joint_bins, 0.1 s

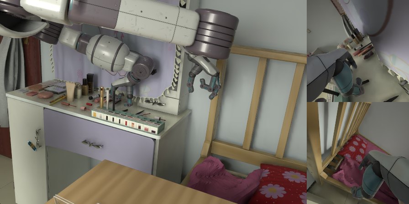R joints 95 58 -82 96 56 -102 124, 721 -449 185, -1 12 -99, 3 -99 -12, 44, tips 20 14 150, 22 102 151, 9 54 93. L joints 92 3 -99 68 59 -113 156, 717 -45 33, 0 8 -100, -2 -100 -8, 23, tips 24 -28 133, 25 -88 135, 9 -55 93. Torso joints 486. Base. Camera -440 -879 551, 82 46 -33, 51 -86 8

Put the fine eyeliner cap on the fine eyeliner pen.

128 128 128 128 128 128 128 93 128 128 128 128 128 128 128 128 128 128 128 129 129 128 129 128 29 128 128 128 128 130 128 128 128 128 128 128 128 128
